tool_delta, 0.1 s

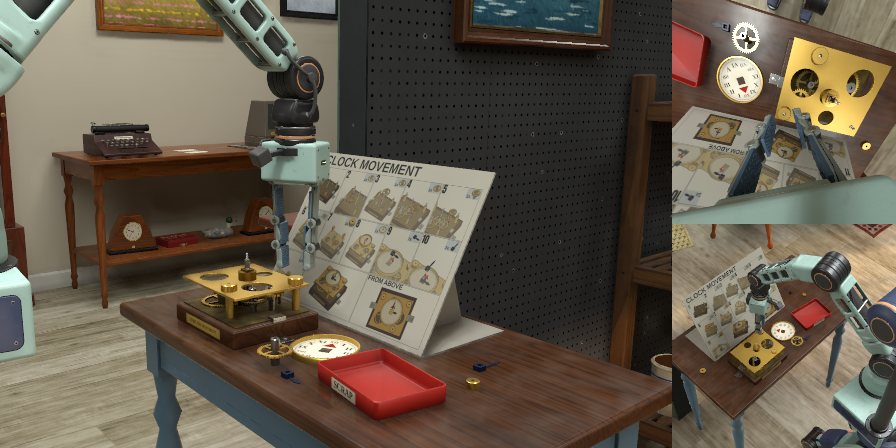R -63 270 1121, 0 100 1, -93 0 37, 33. Base. Camera 395, 0 19 98, 100 -1 0

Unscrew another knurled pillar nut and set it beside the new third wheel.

R501501504500500499500 B500500500
